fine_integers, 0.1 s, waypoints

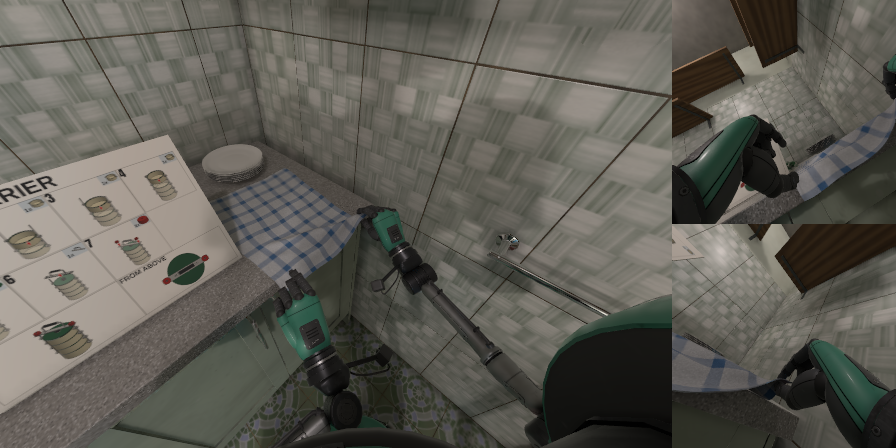R 558 -220 944, 91 28 -31, 30 8 95, 0, tips 16 40 123, 16 54 124, 7 45 63, -10 43 56, -22 42 51. L 379 -18 949, 91 20 -37, -36 -11 -93, 27, tips 15 -18 124, 15 -76 126, 6 -44 75, -10 -40 66, -21 -39 60. Base. Head -15 42. Camera 100 -22 1393, 69 -19 -70, -26 -97 1
55782,-21958,94371,12629,16821,12326,0,1588,4001,12280,1646,5424,12393,680,4468,6297,-1008,4263,5600,-2182,4178,5094,37872,-1764,94854,-16271,12721,-8880,2672,1474,-1813,12411,1529,-7586,12556,643,-4384,7458,-988,-4028,6631,-2100,-3901,5952,0,0,0,-2618,7341

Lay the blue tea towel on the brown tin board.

55797,-21966,94362,12723,16701,12248,0,1639,5175,11841,1821,4309,11867,675,4450,6265,-1058,4222,5651,-2144,4177,5093,38356,-2142,91314,-15504,12115,-9378,3082,1521,-1477,12411,1478,-7859,12556,632,-4429,7422,-999,-3942,6608,-2188,-3903,5977,9,-41,-4,-2602,7337
